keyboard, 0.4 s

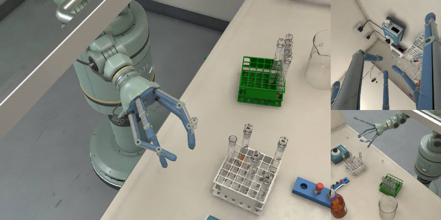R -13 693 439, 58 26 -77, 81 -21 55, 38, tips 0 -25 191, 138 -45 165, 15 21 191, -15 21 191, -138 -45 165. Camera 894, -6 78 62, 100 7 0

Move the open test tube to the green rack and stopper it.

> d26 r10 w31 k5 q16 j4
